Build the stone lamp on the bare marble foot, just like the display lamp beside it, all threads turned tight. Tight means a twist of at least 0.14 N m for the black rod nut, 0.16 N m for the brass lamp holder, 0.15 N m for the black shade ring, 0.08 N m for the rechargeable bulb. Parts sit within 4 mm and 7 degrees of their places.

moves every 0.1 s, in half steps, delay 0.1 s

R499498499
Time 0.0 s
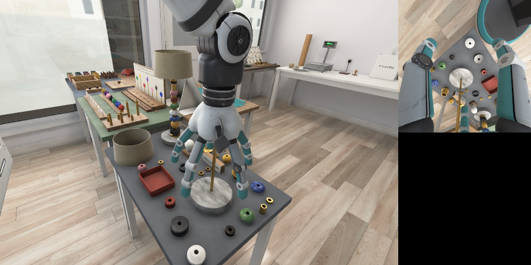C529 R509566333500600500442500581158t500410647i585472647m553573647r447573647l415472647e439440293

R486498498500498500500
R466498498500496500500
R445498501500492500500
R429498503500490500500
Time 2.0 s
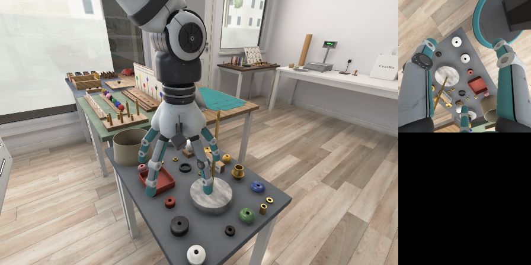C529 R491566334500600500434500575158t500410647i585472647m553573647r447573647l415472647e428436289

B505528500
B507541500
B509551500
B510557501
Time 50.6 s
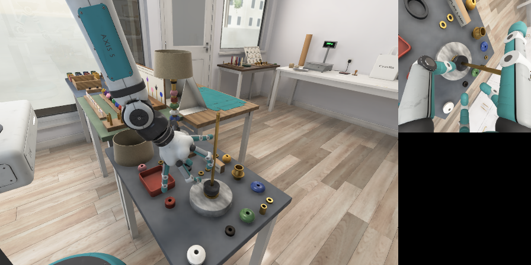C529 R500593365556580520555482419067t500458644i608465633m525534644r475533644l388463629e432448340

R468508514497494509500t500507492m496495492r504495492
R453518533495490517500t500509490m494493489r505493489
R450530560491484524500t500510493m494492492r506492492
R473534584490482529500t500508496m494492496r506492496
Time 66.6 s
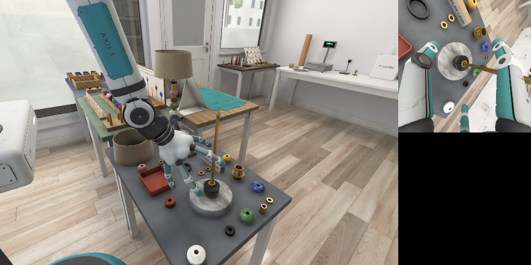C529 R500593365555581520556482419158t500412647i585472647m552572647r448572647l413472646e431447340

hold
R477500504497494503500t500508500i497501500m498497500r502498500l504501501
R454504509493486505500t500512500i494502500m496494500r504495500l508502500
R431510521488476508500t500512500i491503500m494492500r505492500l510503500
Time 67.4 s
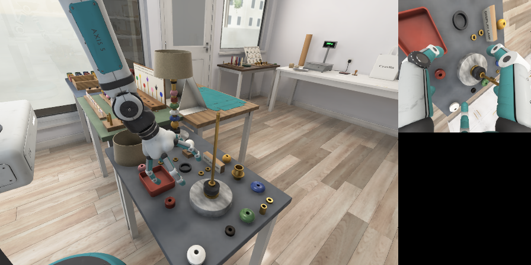C529 R483597374541589521577478440132t500427647i571477647m544560647r456561647l429477647e426445344

R535520574481464515500t500505500i490503500m494491500r506492500l510504500
R564518575481468515500t500506500i490503500m494491500r506492500l511504500
R578516575484474515500t500507500i489504500m493491500r506491500l511503500
R583516575486476512500t500508500i489504500m493491500r506491500l511503500
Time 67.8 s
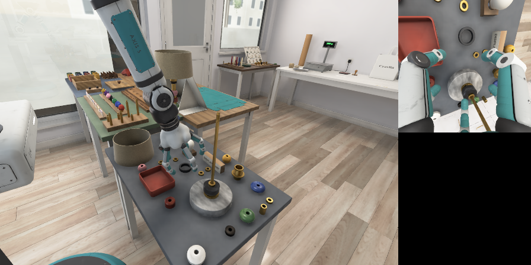C529 R492602390526595516592481465111t500433647i559481647m536549647r463551647l441481647e432452352

R586516572488478513500t500508500i489504500m493491500r506491500l511503500
R588514570488478513500t500508500i489503500m493491500r506491500l511504500
R588512570489478512500t500508500i489503500m493491500r507491500l511504500
R583512566490480510500t500509500i489503500m493490500r507491500l511504500
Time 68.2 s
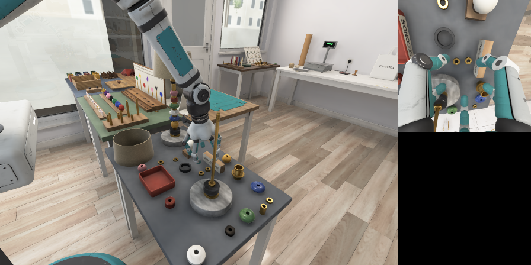C529 R510606406514599509598488484087t500443647i546485647m528539647r471540647l454485647e443466361

R577512561490482510500t500510500i489504500m493490500r507490500l511504500
R570510554492482509500t500511500i494502500m497495500r504495500l506502500
R561506549493484507500t500511500i494502500m497496500r504495500l506502500
R554506542496486507500t500511500r503496500
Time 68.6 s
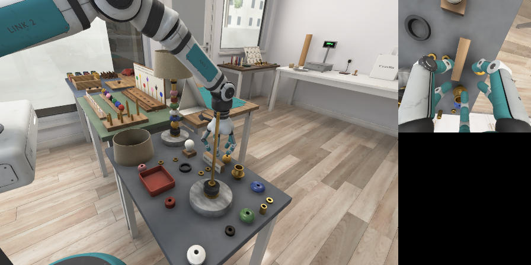C529 R528609420504600502600496500061t500458647i535489647m521529647r478530647l466489647e455490370

R544506535497490506500t500506500
R534504526497492503500t500505499r501498499
R519498515t500503500
hold
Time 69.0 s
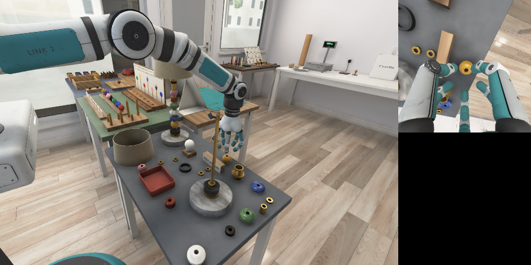C529 R534611426500600500600500506053t500465647i532489647m520528647r480527647l468490647e458504373

Rt500501500
R500498497
R500502497
R500522497
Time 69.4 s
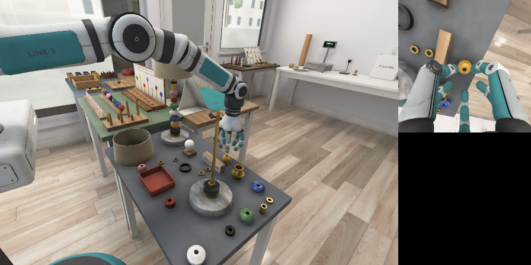C529 R535610426500600500600500506051t500466647i532489647m520527647r480527646l468490647e458505373

R500546497
R500562497
R498564496
R497550497
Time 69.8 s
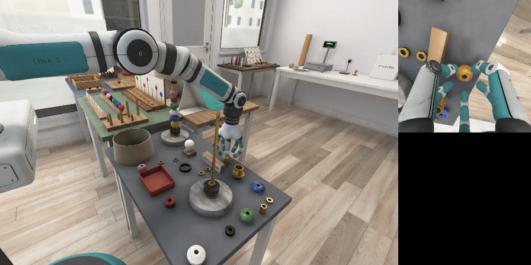C529 R535621426500600500600500506051t500466647i532489647m520527647r480527646l468490647e459512374

R499532499
R499516499
hold
hold
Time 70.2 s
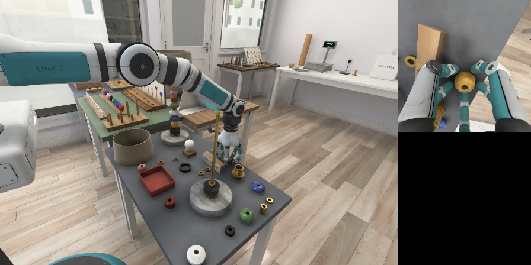C529 R535628426500600500600500506051t500466647i532489647m520527647r480527646l468490647e459519374

hold
Rt500503500i496501499m497497499r502498500l504501499
Rt500505500i494502499m496495499r503496500l506502499
Rt500505500i495502500
Rt500505500i496502500m497496500r503496500l504501500
